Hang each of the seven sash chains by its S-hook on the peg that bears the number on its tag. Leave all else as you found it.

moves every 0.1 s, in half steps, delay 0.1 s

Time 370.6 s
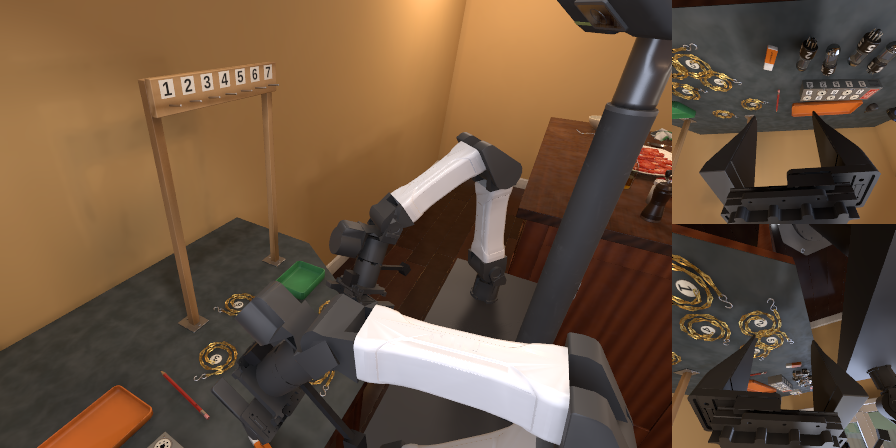C531 R523659409479590462553478418075 L479640338453585526459505409075

hold
E490497
E465491
E434483
E412477
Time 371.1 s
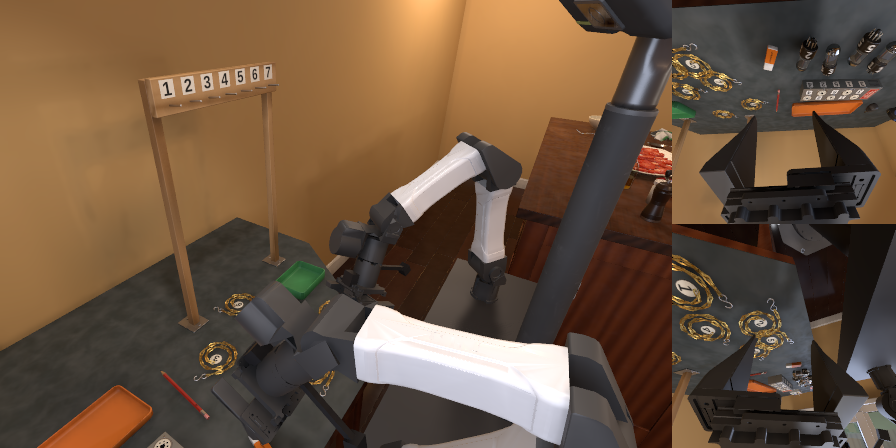C531 R523659409479590462553478418075 L479640338453585526459505409075

E410476
E430482
hold
hold
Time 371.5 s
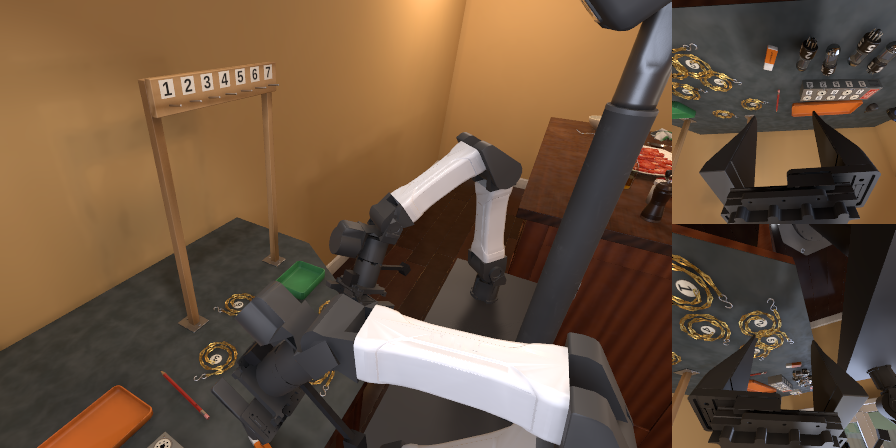C531 R523659409479590462553478418075 L479640338453585526459505409075

hold
hold
hold
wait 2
R501494509501504502500 L505502509500508500491
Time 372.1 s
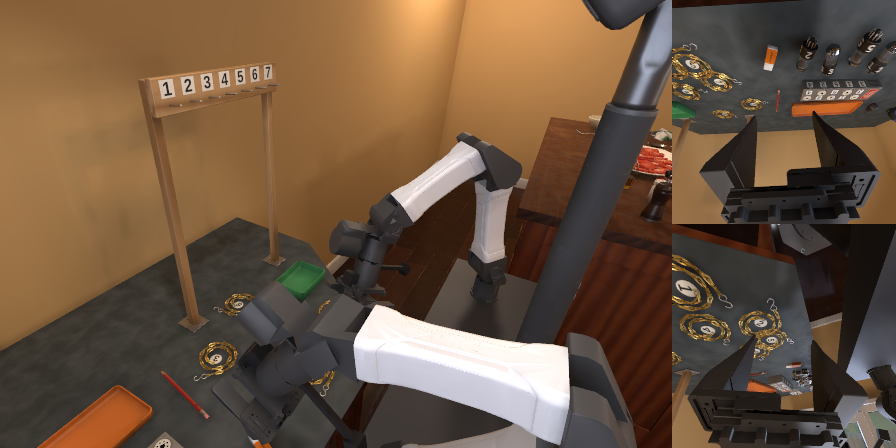C531 R523659409479590462553478418075 L479640338453585526459505409075

R503486521502508503500 L512506521499518498483
R510474541501516506500 L521512541497534499500
R514460561503524510500 L533520562496550498491
R518446584504532511500 L546526584495568496500
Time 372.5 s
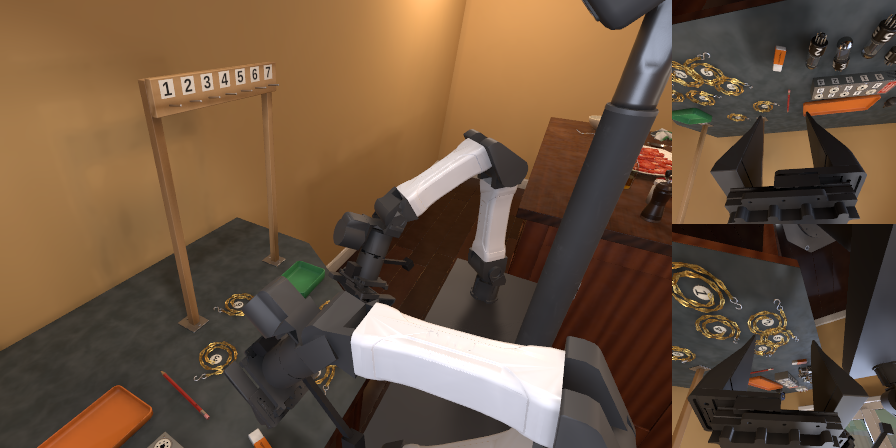C531 R524654416471589466545481413075 L483642346460585534440504420049

R520438599504540514500 L555530600495580496491
R525432612506548515500 L562532612496588498500
R529430615507552517500 L563534618497588499491
R530428617509552516500 L563532621499584498500
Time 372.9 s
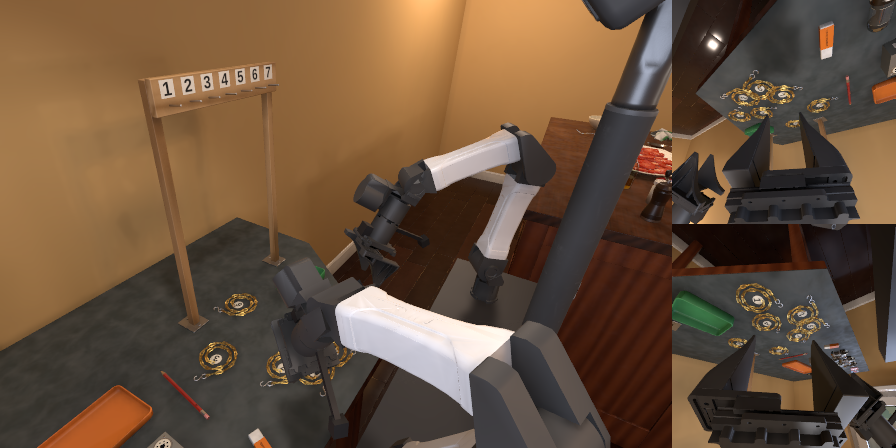C531 R527640437453586481519489402075 L494648366486587547406504465031

R531428618508554514500 L564534623499580498493
R531428618508556514500 L564532623502576499500
R530428617509556516500 L561534617502570499500
R527426616511554515500 L556538606502560499500
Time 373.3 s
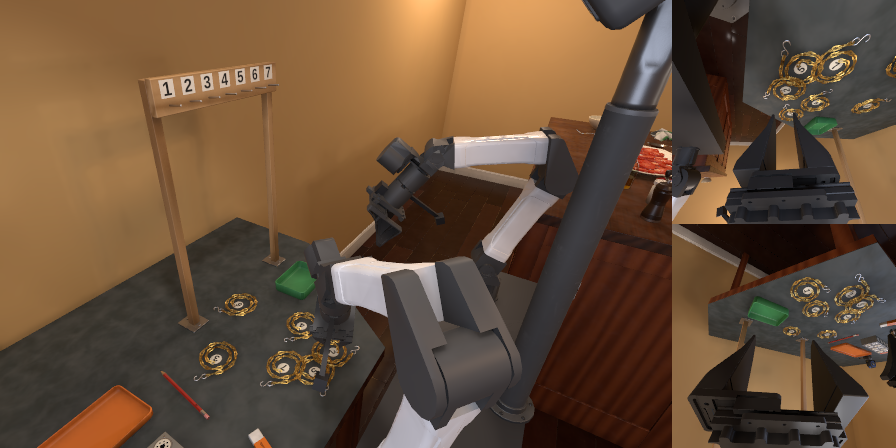C531 R533627461441581507482495402075 L506654390512587548402504517024

R527424616511554515500 L551546593503552498500
R526424614511552515500 L542550573502540496500
R529428606511548512500 L531550554501528497500
R526436593510540510500 L520546535502516499500
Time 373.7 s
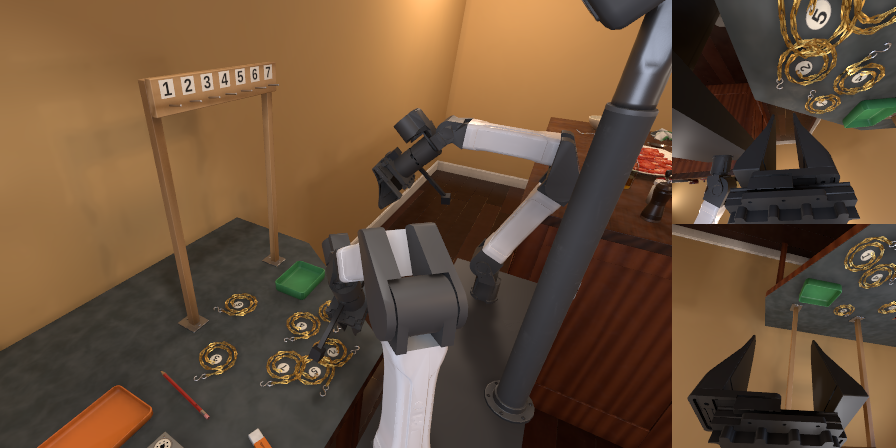C531 R537614480440574531453498412075 L514662403525586543409505542024

R521450576508532509500 L509542520503508501500
R515466554506522506500 L503532510
R509478536504514502500 L502522503
R504488519 L502514499499502498500
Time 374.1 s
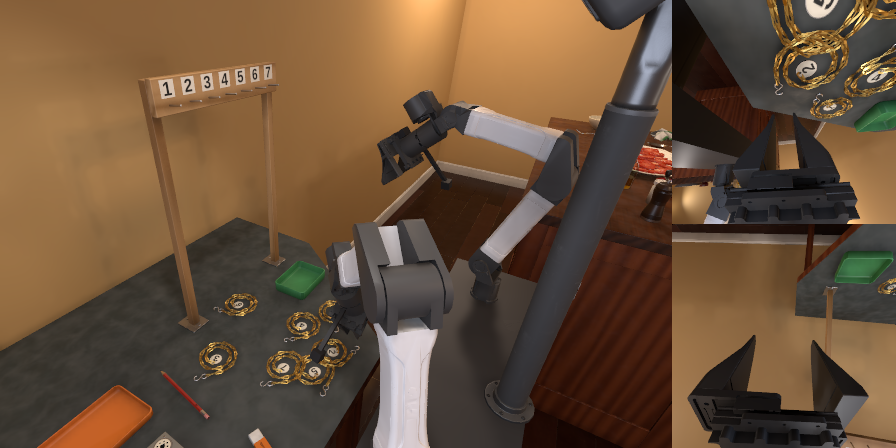C531 R541605495444569547436500423075 L516669407527586543411504546024

R501496506501504502500
R501498502
hold
R501500502500500500500 L503504501500500500493
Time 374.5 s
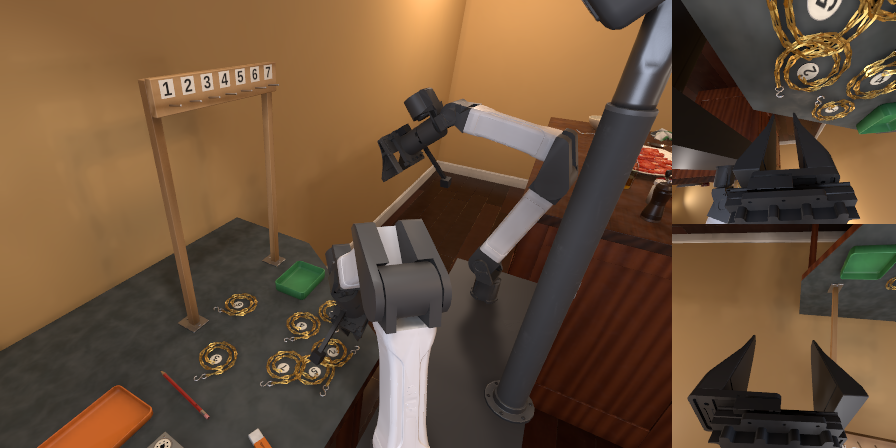C531 R541604495445568548435500424075 L516670407528586543412505547024

L505516501499498498500
R500498500 L507530500496496498500
L509540499496496498500
L509540499497496499500
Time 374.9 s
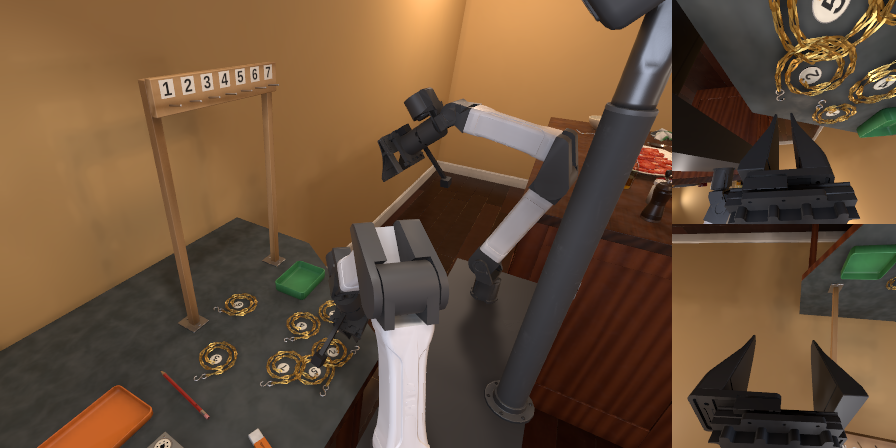C531 R541604495445568548435500424075 L517674407528586543411507545017

L506530499497494499500
L502522499498494501500
L500518500498494501500
L502518499498494501500
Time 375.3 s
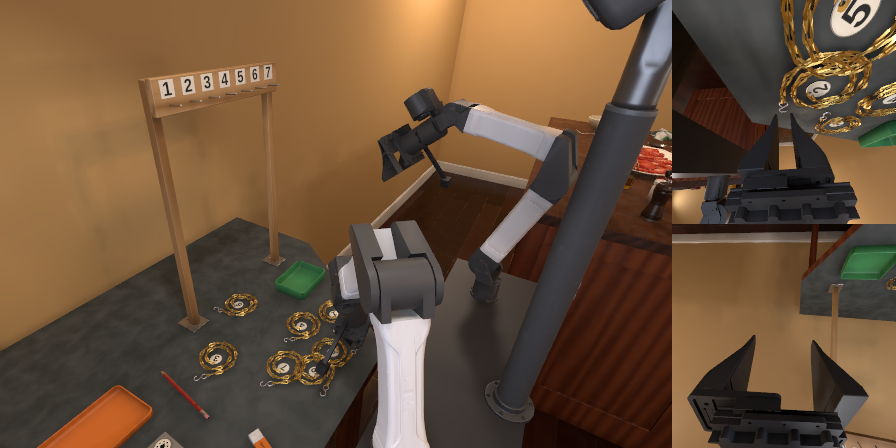C531 R541604495445568548435500424075 L517678407526586543409507542017

L501516497
L501514497498496501500
L501512497
L501512497498496501506
L498510501
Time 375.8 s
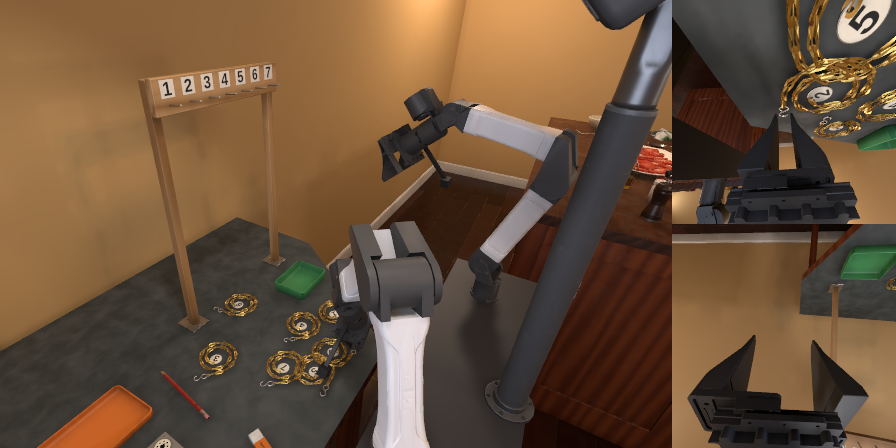C531 R541604495445568548435500424075 L517680408525587543409507540017

L495510503498494501500
L496512500
L499516498498494501500
L499520498
L497524495496492500500
L498528492494492501500
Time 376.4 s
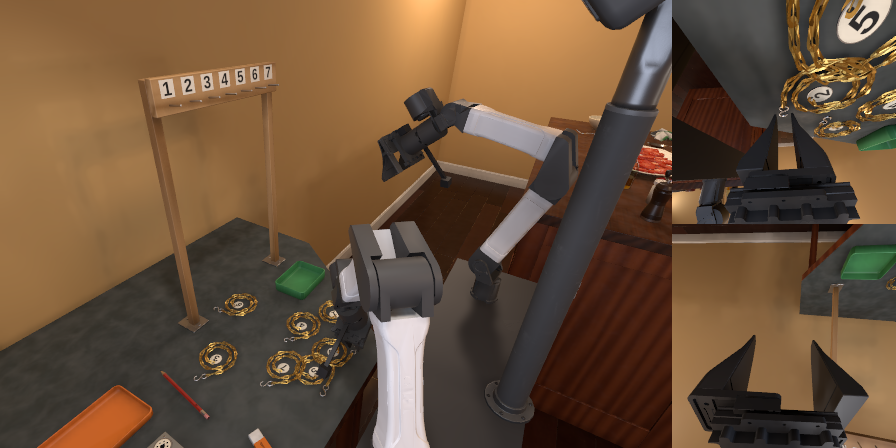C531 R541604495445568548435500424075 L517680408525587543408507540019

L498530489
L498530489
hold
hold
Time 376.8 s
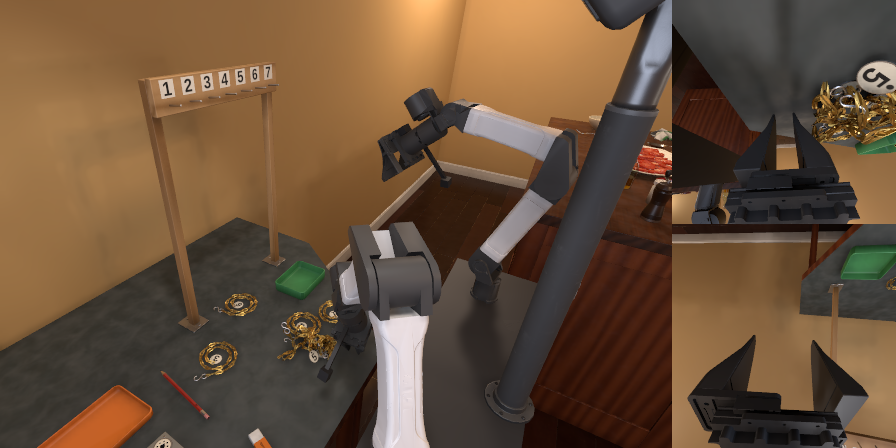C531 R541604495445568548435500424075 L517682407524587543408507538023

hold
hold
hold
hold
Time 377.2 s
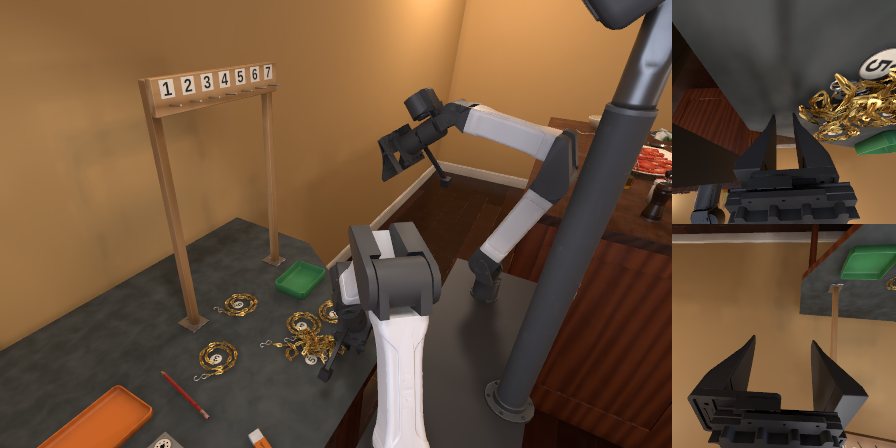C531 R541604495445568548435500424075 L517681407524587543408507537023

hold
hold
hold
hold
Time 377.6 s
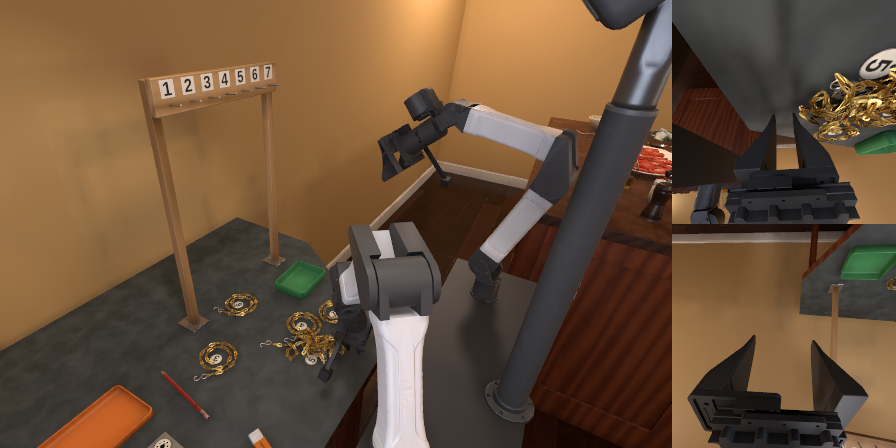C531 R541604495445568548435500424075 L517681407524587543407507537023

hold
hold
hold
hold
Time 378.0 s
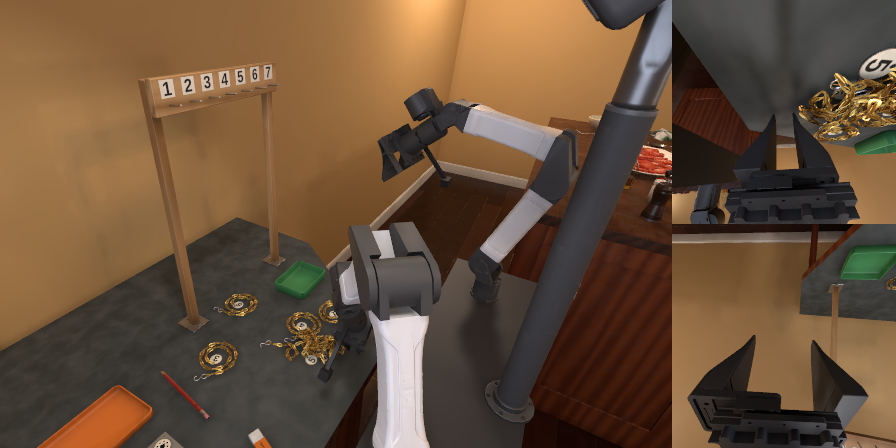C531 R541604495445568548435500424075 L517681407524587543407507537023

hold
hold
hold
hold
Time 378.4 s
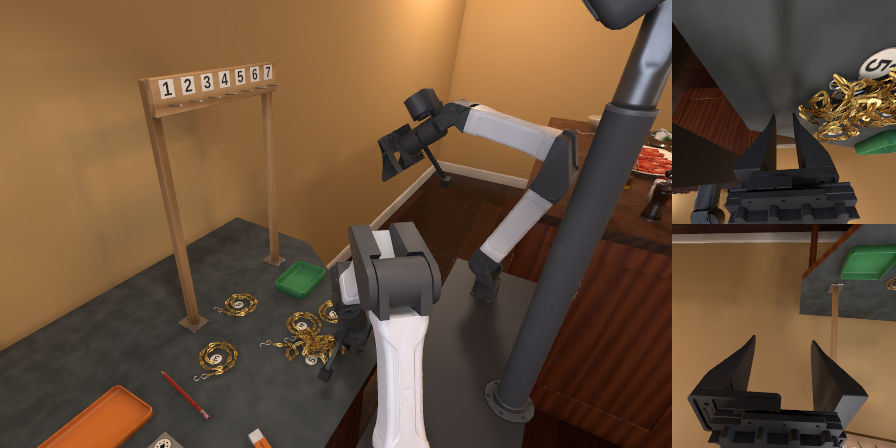C531 R541604495445568548435500424075 L517681407524587543407507537023

hold
L499508494
L499496498498498501500
L501478502
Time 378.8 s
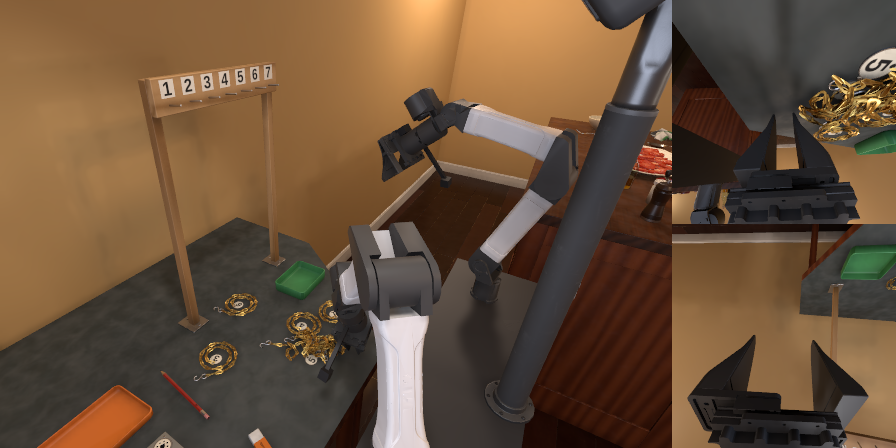C531 R541604495445568548435500424075 L517681407524587543407507537023

L500460507501498502500
L499454514
L497460515
L498476508
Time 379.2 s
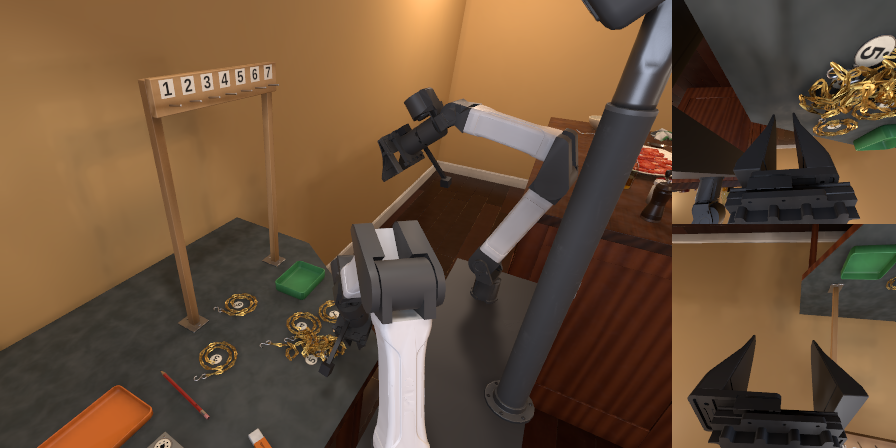C531 R541604495445568548435500424075 L518676408524587543407507537023

hold
hold
hold
L499496503497492499500
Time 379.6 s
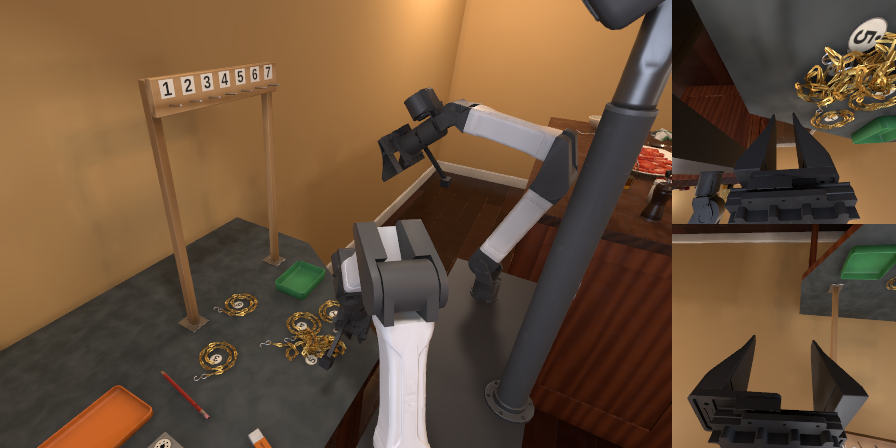C531 R541604495445568548435500424075 L517674408523587543407507537023

L500494507495484499500
L496492514488472495500
L496494516480460493500
L495494519473446490500
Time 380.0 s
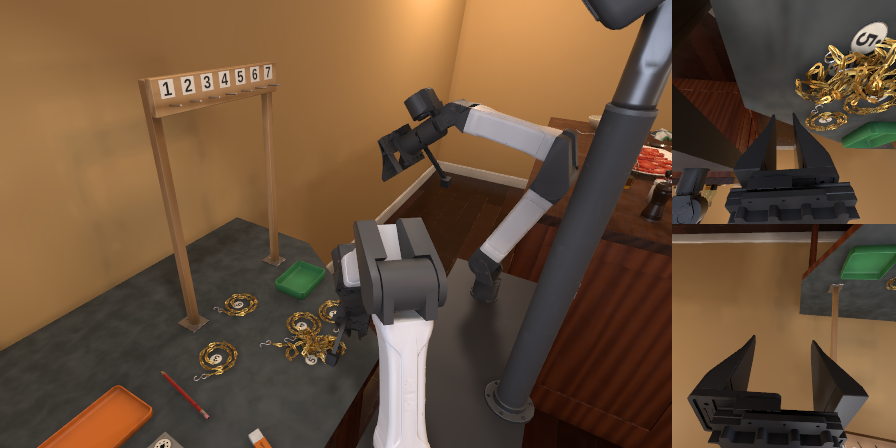C531 R541604495445568548435500424075 L517672410520589541403510524023

L495494519468434488500
L494492522469424490500
L492490523471422494500
L492490523472420495500
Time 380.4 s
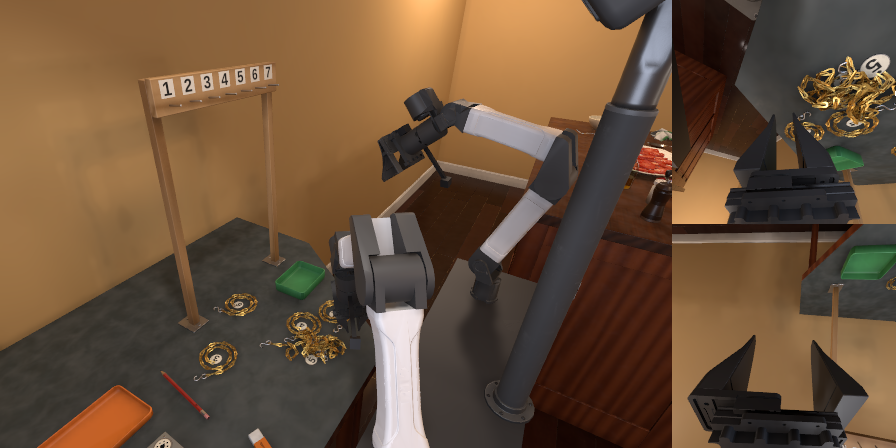C531 R541604495445568548435500424075 L516671414509595530405517475023

L492492523473422497500
L490494519476422502500
L492496518478422506500
L487498517482422508500
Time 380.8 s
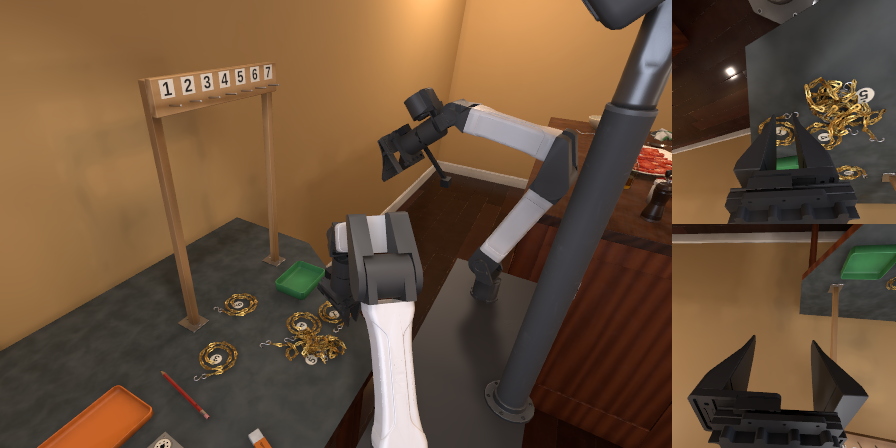C531 R541604495445568548435500424075 L514669419497599515432509427023

L487502517483422510500
L486506515485424513500
L484508516487426517500
L483510514491428521500
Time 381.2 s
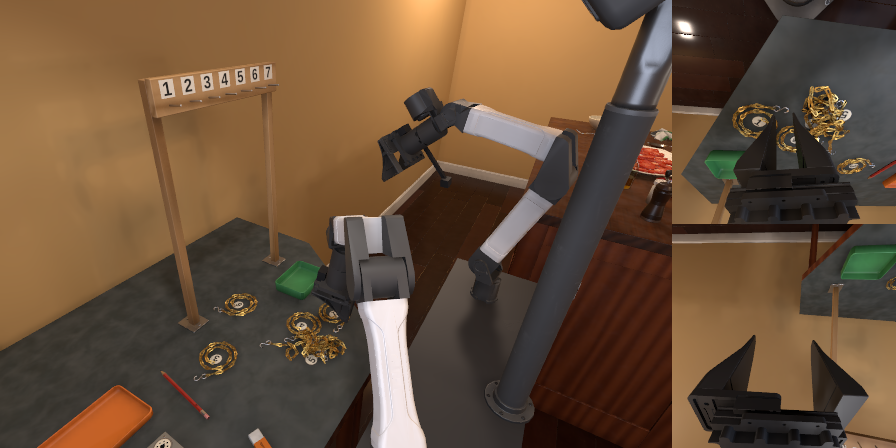C531 R541604495445568548435500424075 L511669422484599497485495401023

L483510514493430525500
L485510513496434525500
L485512513498440524500
L487514510499452522500
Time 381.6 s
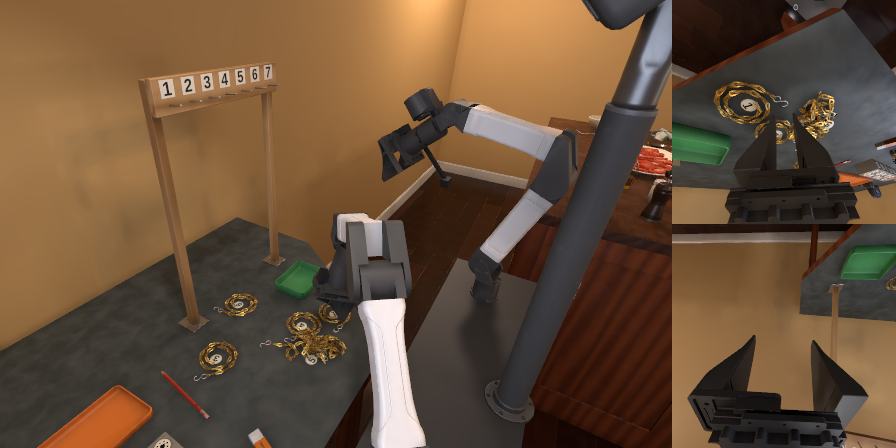C531 R541604495445568548435500424075 L508670425474595486526493404023

L491516508499464519500
L494514506501478513500
L498512504500486507500
hold
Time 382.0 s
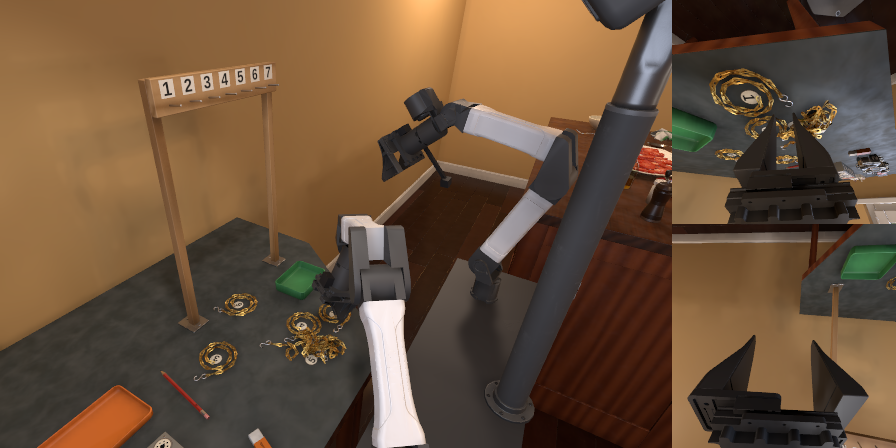C531 R541604495445568548435500424075 L506673426467592479548497412023

hold
L500502500501500502500
hold
hold
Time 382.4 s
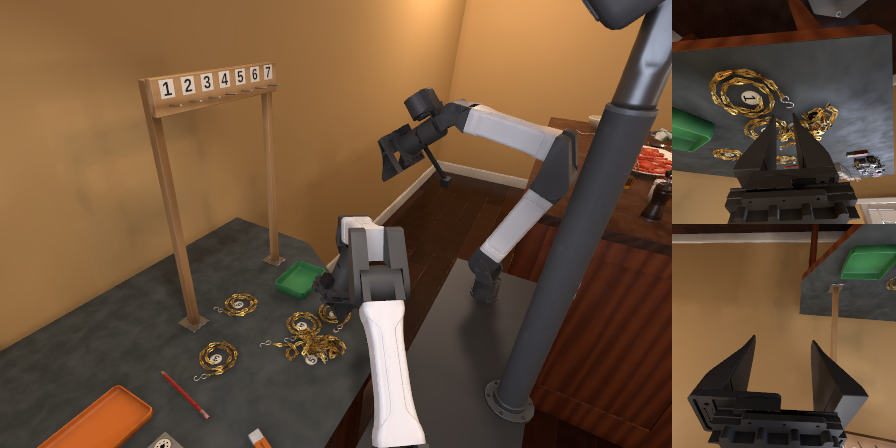C531 R541604495445568548435500424075 L506673426467592479549497413023

L500506496498504501494
L499514491499506503500
L501524490499508503500
L501526495498506504500
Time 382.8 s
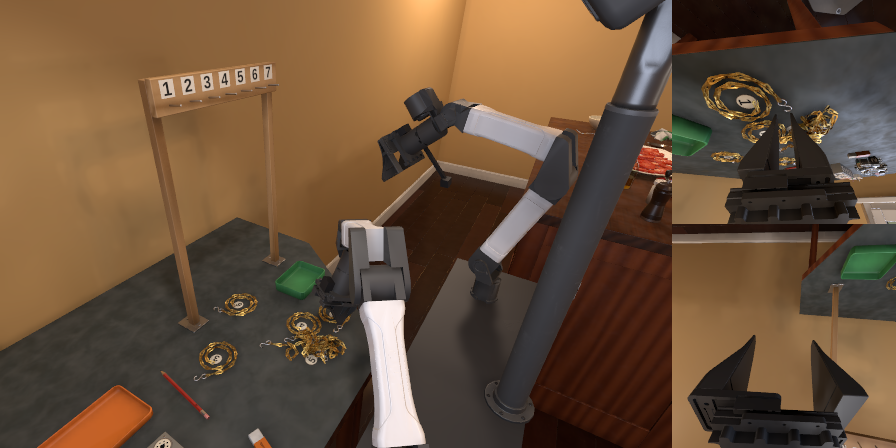C531 R541604495445568548435500424075 L506676425466591479547497412017

L500518500498504504500
L500512500499504503500
hold
L501508497498502501506
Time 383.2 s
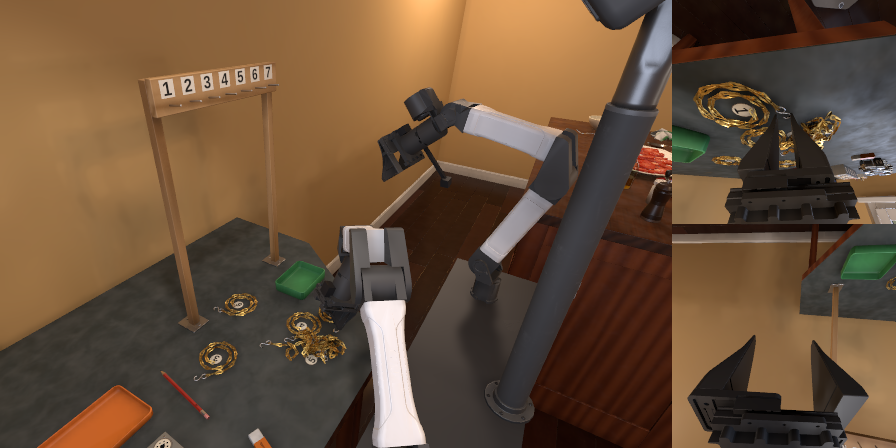C531 R541604495445568548435500424075 L506679425464591479544497410017

L498504501
L498500504
L502504503
L503510501498502501500
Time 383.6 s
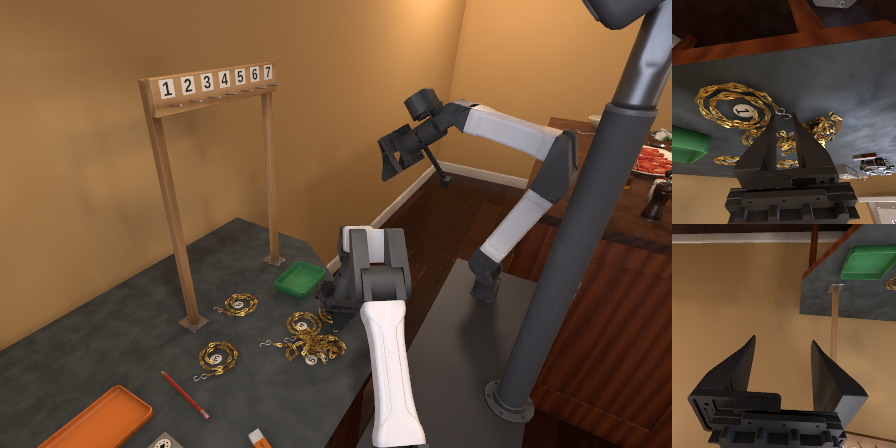C531 R541604495445568548435500424075 L505679425463591479544497410023

L499514498498502501500
L501514497498502501500
L501516495
L500518493496502500500
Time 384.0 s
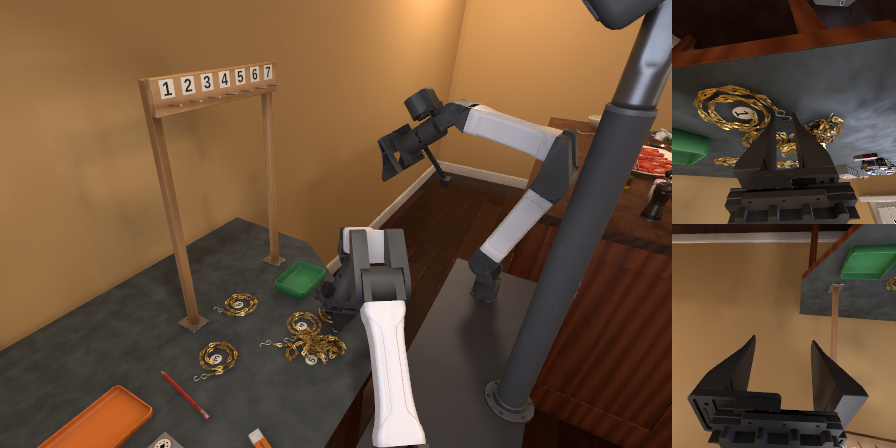C531 R541604495445568548435500424075 L505680425463590480543498410023

hold
hold
L502504496499498498500
L502490499500494496500
L504486502
